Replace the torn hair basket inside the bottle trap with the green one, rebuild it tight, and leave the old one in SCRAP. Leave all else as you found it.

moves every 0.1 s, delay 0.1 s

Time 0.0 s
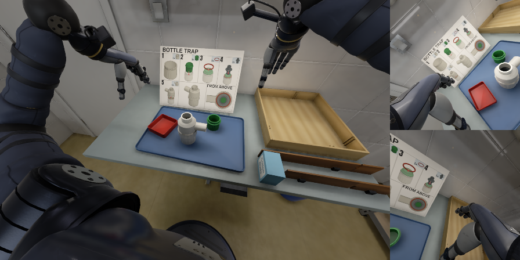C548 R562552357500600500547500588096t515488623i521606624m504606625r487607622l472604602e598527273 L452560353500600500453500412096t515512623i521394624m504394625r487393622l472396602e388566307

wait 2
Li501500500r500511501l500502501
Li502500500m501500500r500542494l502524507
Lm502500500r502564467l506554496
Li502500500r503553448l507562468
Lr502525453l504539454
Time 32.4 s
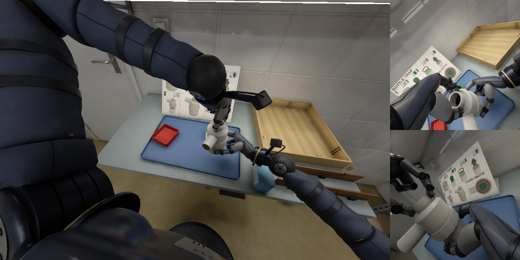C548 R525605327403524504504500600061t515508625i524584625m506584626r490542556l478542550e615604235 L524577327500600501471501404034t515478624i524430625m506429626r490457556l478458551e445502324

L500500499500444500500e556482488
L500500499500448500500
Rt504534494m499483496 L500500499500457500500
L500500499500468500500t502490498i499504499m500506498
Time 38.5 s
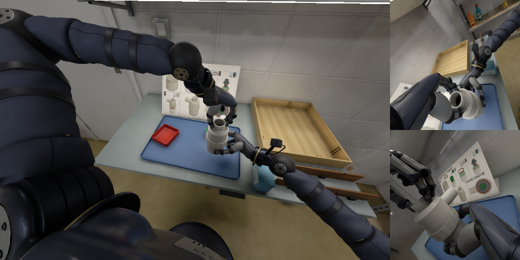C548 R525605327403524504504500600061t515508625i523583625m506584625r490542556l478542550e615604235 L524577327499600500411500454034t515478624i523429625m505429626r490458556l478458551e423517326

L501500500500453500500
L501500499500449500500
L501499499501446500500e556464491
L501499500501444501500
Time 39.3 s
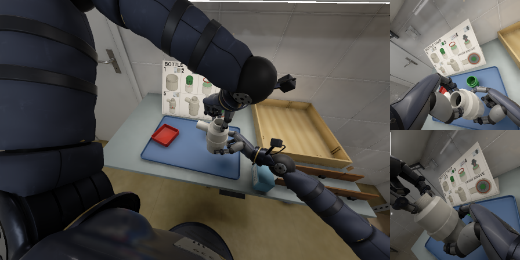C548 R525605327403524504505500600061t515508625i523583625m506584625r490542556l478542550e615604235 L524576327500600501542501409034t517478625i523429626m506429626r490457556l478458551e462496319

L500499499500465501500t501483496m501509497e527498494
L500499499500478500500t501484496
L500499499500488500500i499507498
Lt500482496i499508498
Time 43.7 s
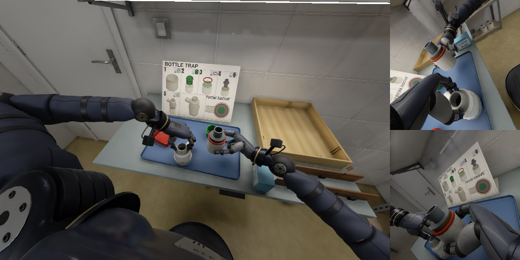C548 R525605327403524505505500600061t515508625i523583625m506584625r490542556l478542550e615604235 L490613328499600501401499488043t515482624i523425625m506425626r490457556l478458551e390552311

Lt500504500r500503505l500501503
Lt500502500r500502506l501502505
Lr500500504l500500503
Lr500500504l500500503
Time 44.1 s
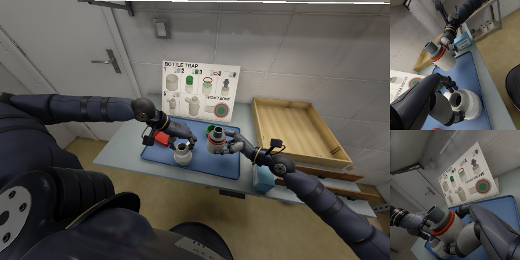C548 R525605327403524505505500600061t515508625i523583625m506584625r490542556l478542550e615604235 L490613328499600501401499488051t515486624i523421625m506420626r490460562l478460556e390552311

Lr500500502l500500502
Lr500500502
Lr500500502
Ll501500501
L500498500
L500494499
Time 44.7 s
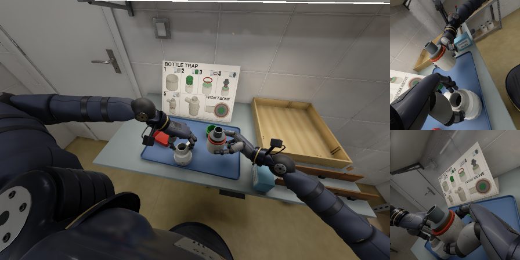C548 R525605327403524505505500600061t515508625i523583625m506584625r490542556l478542550e615604235 L490613328499600501401499488051t515486624i523421625m506420626r490460566l479460559e390552311

L500487499l500501501
L500475500
L500465500500501500500
L502461499500502500500
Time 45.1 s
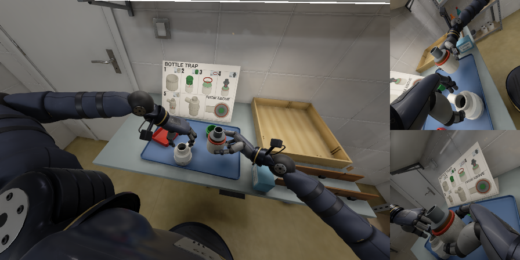C548 R525605327403524505505500600061t515508625i523583625m506584625r490542556l478542550e615604235 L490603328499600502401499488051t515486624i523421625m506420626r490460566l478461560e389551310

L506460499500504500500t500505500i500494500m501494500
L513459499500509500500t500511500i500488500m501488500
L521460500499515500500t500511500
L529463499499521500500i500493500e530469527
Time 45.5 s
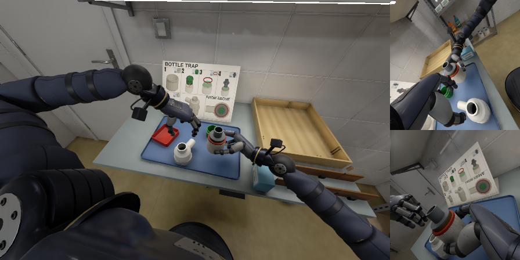C548 R525605327403524505505500600061t515508625i523583625m506584625r490542556l478542550e616604235 L495586328499600502400499501069t515495625i523411625m507411626r490460566l478461560e394545315

L535468499499525500500e539467530
L540477498499528500500e546472532
L543487498499530500500e552479532
L543498498499531499500
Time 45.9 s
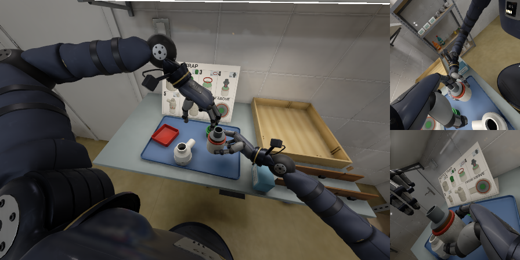C548 R525605327403524505505500600061t515508625i523583625m506584625r490542556l478542550e615604235 L512576327499600501408499540074t515498624i523409625m507409626r490460566l478461560e413533328

L539505499499527499500
L525508499500518499500
L512506500500509499500
L503503500500503499500
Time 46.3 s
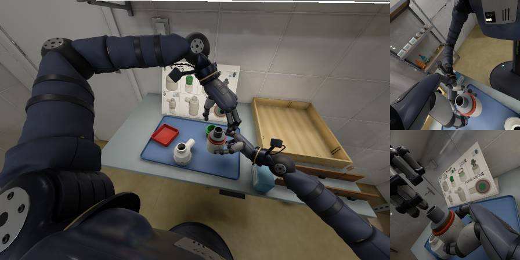C548 R525605327403524505505500600061t515508625i523583625m506584625r490542556l478542550e615604235 L523578327500600500424500564074t515498624i523409625m507409626r490460566l478461560e428532336

L501501500500501500500
hold
L501500500
L500500499501500500500
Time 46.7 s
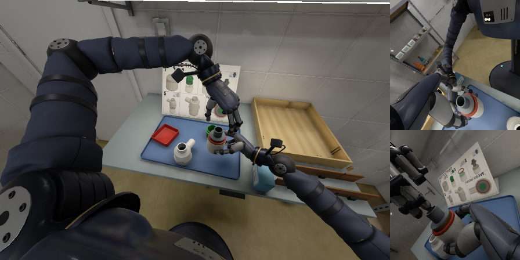C548 R525605327403524505505500600061t515508625i523583625m506584625r490542556l478542550e615604235 L524579327500600500424500565074t515498624i523409625m507409626r490460566l478461560e429533336

L499500499
hold
hold
L501503501
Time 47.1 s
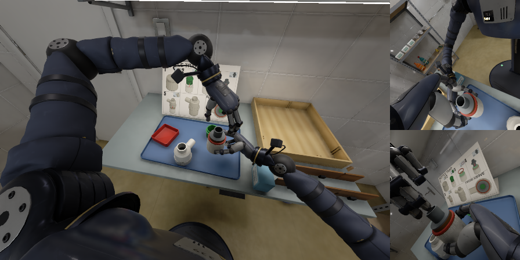C548 R525605327403524505505500600061t515508625i523583625m506584625r490542556l478542550e615604235 L524579327500600501424500565074t515498624i523409625m507409626r490460566l478461560e429533336

L501507501499500501500
L500515500
L500523500500501501500e502505502
L500525500500501501500
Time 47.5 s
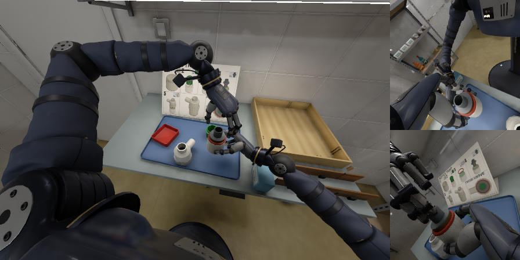C548 R525605327403524505505500600061t515508625i523583625m506584625r490542556l478542550e615604235 L524585327499600500425499566074t515498624i523409625m507409626r490460566l478461560e430534337

L500522500
L500516500
L499509500
hold
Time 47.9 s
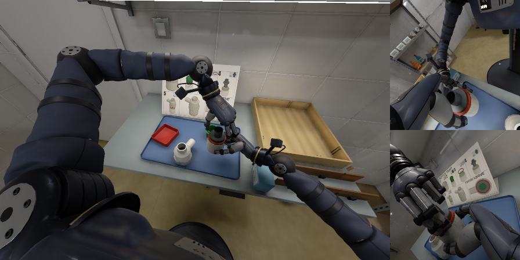C548 R525605327403524505505500600061t515508625i523583625m506584625r490542556l478542550e615604235 L524592327498600500425499566074t515498624i523409625m507409626r490460566l478461560e431537338

hold
Lt500496500i500504500m500504500
Lt500488500i500512500m500512500
Li500512500
Lt500489500i500511500m500512500
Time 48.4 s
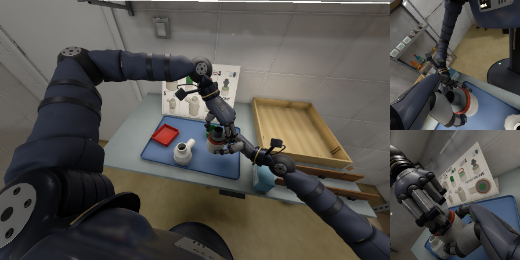C548 R525605327403524505505500600061t515508625i523583625m506584625r490542556l478542550e615604235 L524592327498600500425499566056t515489625i524418625m507418626r490460566l478461560e430537338

Lt500497500i500499500m500506500
Lt500499500i500501500m500501499
Lt500493499i500503499m499503498r500500498l501500499
Lt501487498i500507499m499506498r500500497l501500497
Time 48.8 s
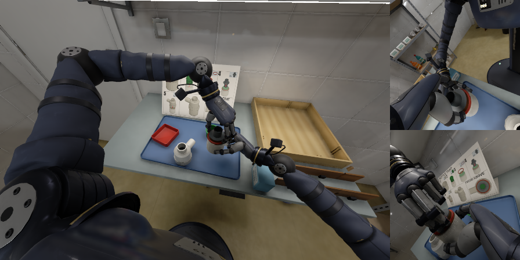C548 R525605327403524505505500600061t515508625i523583625m506584625r490542556l478542550e615604235 L524592327498600500425499566053t515488625i524420625m507420625r490460566l479461559e430537338

Rt501534494 Lt501486498m500507498
Lt501485498i499508499m500509498r500500497l501500497
Lm500510498r500500497l501499497
hold
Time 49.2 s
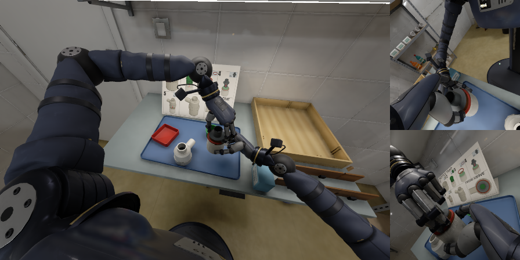C548 R525605327403524505505500600061t514508625i523583625m506584625r490542556l478542550e615604235 L524592327498600500425499566051t515486624i524421625m506420625r490460562l479461556e430537338

Lr500500497l500500498
Ll500500498
L500497500r500499497l500500498
L500494500
L500486500
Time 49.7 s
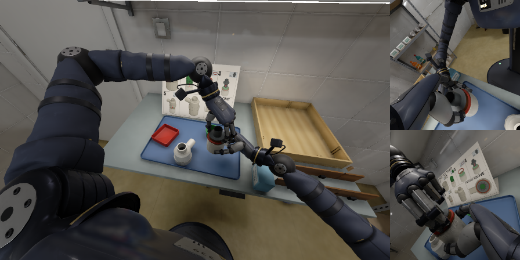C548 R525605327403524505505500600061t514508625i524583625m506584625r490542556l478542550e615604235 L524591327498600500425499566051t515486624i524422625m506420625r490460559l479460553e430537337

L500479499t500486498r500499498l500499499
L500472499e500487497
Rt503534494i499483498 L499467500e500485496
L498464501i499507500r499499499l500499499e499484495
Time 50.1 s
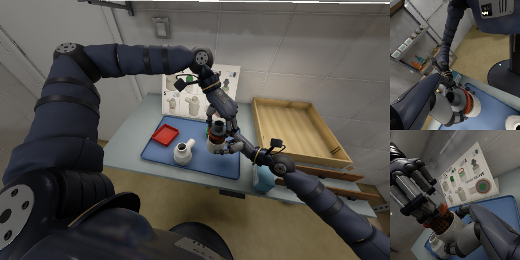C548 R525605327403524505505500600061t514508625i524583625m506584625r490542556l478542550e615604235 L524582327498600500425499566051t515487624i524422625m506420625r490458557l479459552e430533336

L494464502
L484472508
L472483516
L461495522
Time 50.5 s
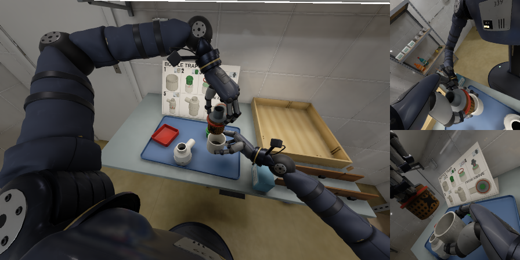C548 R525605327403524505505500600061t515508625i524583625m506584625r490542556l478542550e615604235 L519569329498600500425499566051t515487624i524422626m506421625r490458556l478458551e425530334

L455506525e467512488
L454518525500500500500e467516487
L457525523e471519488
L458529523500500500500e472521487
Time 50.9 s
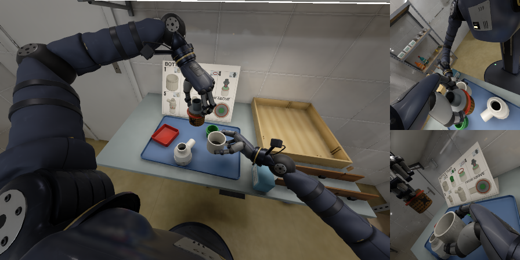C548 R525605327403524505505500600061t515508625i524583625m506584625r490542556l478542550e616604235 L501573340499600500425500566051t515487624i524422626m506421625r490458556l478458551e412537329

L458530523e476517487
L458531523
L459531522
L460531522500500500500
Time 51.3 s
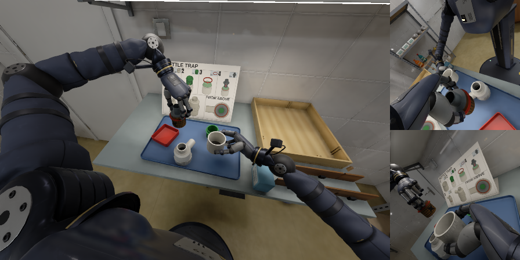C548 R525605327403524505505500600061t515508625i524583625m506584625r490542556l478542550e616604235 L483586350500600499425500566051t515487624i524422626m506421625r490458556l478458551e403545323

Rt504534494 L462532521
L469535517
L478536512
L488529507
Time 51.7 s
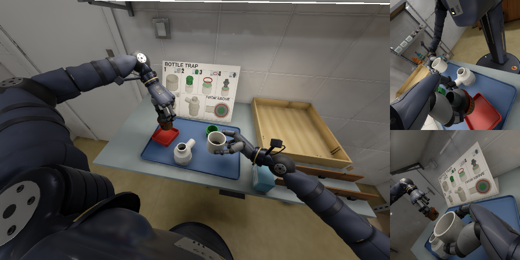C548 R525605327403524505505500600061t516508625i524583625m506584625r490542556l478542550e616604235 L468600358500600499425501566051t515487624i524422626m506421625r490458556l478458551e399550320

L495520503
L499511500501499500500
L500504500e500496499
Le500496500
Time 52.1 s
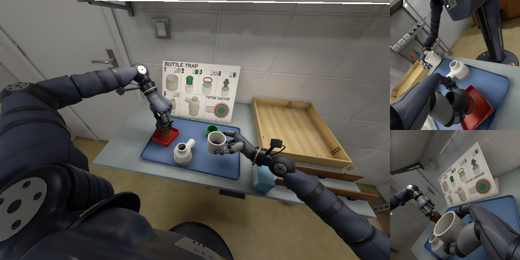C548 R525605327403524505505500600061t516508625i524583625m506584625r490542556l478542550e615604235 L466608359500600500424500565051t515487624i524422626m506421625r490458556l478458551e398551320

L501499500
hold
hold
L499500500499501500500
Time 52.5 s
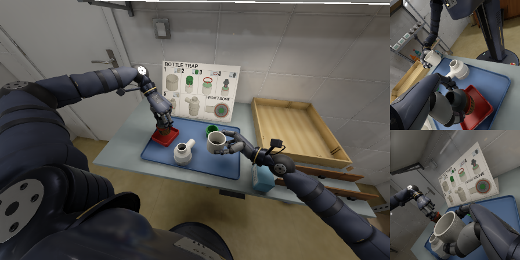C548 R525605327403524505505500600061t516508625i524583625m506584625r490542556l478542550e615604235 L466608359500600500424500565051t515487624i524422626m506421625r490458556l478458551e398550320

L498502500
L499509501499500500500
L500516500
L500518500
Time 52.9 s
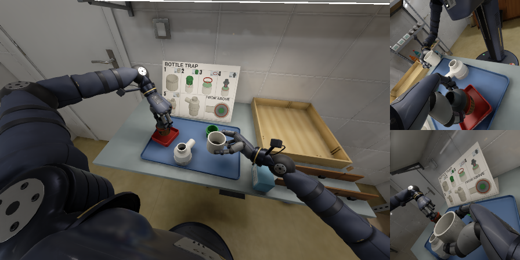C548 R525605327403524505505500600061t516508625i524583625m506584625r490542556l478542550e615604235 L465611359500600498425501566051t515487624i524422626m506421625r490458556l478458551e399551321

L500517500
L500512500
L500508499t500489499i499505499m501507499r500499500
Rt501534494 Lt500496500i500502500m500502500r500499500
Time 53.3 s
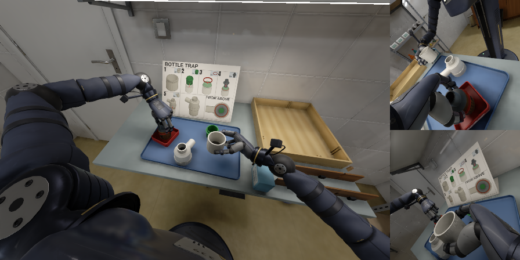C548 R525605327403524505505500600061t516508625i524583625m506584625r490542556l478542550e615604235 L465617359500600498425501566051t515487624i524422626m506421625r490458556l478458551e400553322

Lt500501500i500499500m500499500r500501500
L500500500t500502500i500498500m500498500r500501500
Lt500503500i500497500m500496500
Lt500504500i500496500m500495500
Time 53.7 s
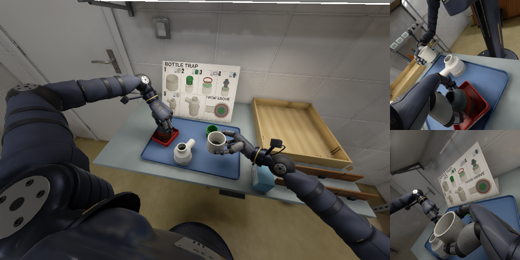C548 R525605327403524505505500600061t515508625i524583625m506584625r490542556l478542550e615604235 L465618359500600498425501566055t515489624i524420626m506419626r490458556l478458551e400553322

Lt500508500i500492500m500493500r500500503l500501504
Lt500506500r500501504l500501503
Lt501503500r500501507l501502506
Lt501500500l500500503
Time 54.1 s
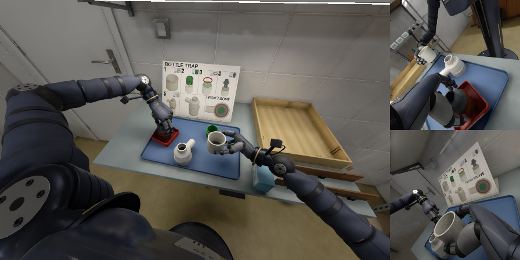C548 R525605327403524505505500600061t515508625i524583625m506584625r490542556l478542550e615604235 L465618359500600498425501566069t514496624i524413626m506412626r490459559l478460554e400553322

Lr500501504l500500503
Lt500499500r500500502l500500502
Lr500500502
Lr500500502
Ll501500501
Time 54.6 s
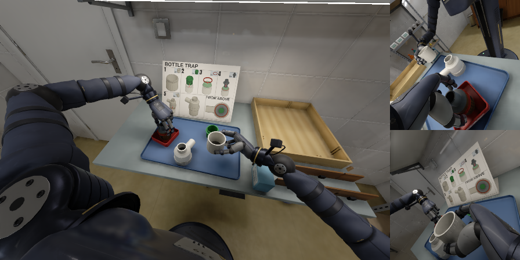C548 R525605327403524505505500600061t515508625i524583625m506584625r490542556l478542550e615604235 L465618359500600498425501566068t515495624i524412626m506412625r490460566l478460558e400553322

L500499500t500502500i500498500m500498500
L500495500
L500489500l500501501
L501478500
L502469499
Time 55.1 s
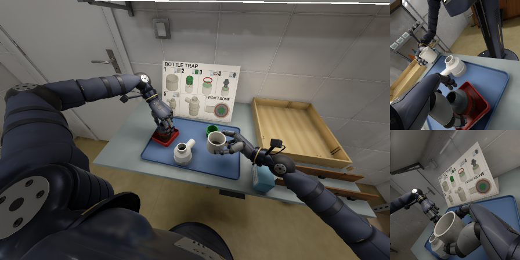C548 R525605327403524505505500600061t515508625i524583625m506584625r490542556l478542550e615604235 L465615359500600499425501566072t515497624i524410626m506410625r490460566l479461559e399552321

L510469499500497500500
Rt503534494 L520476500500494500500
L533487501500491500500e511491509
L543496501500488500500
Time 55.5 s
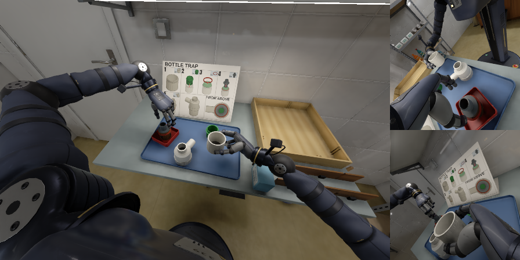C548 R525605327403524505505500600061t515508625i524583625m506584625r490542556l478542550e616605235 L472603359500600499421501561072t515497624i524410626m506410625r490460566l478461560e401549323

L551503501500485500500
L554507501500484500500
L554509501501484500500
L552509501501485500500e527494517
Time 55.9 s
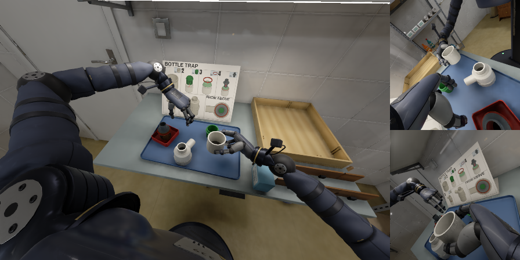C548 R525605327403524505505500600061t515508625i524583625m506584625r490542556l478542550e616604235 L493604360499600499410500543072t515497624i524410626m506410625r490460566l478461560e411547330

L551509501501485499500e528493516
L551510501501485499500e529495515
L548513500501486499500e530497514
L543513501501487499500e530495512
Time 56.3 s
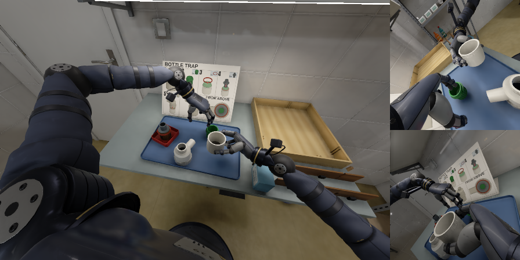C548 R525605327403524505505500600061t515508625i524583625m506584625r490542556l478542550e615604235 L514609360500600499403500523072t515497624i524410626m506410625r490460566l478461560e424545336

L529511501501491499500
L515508500
L505505500500498500500
L502503501
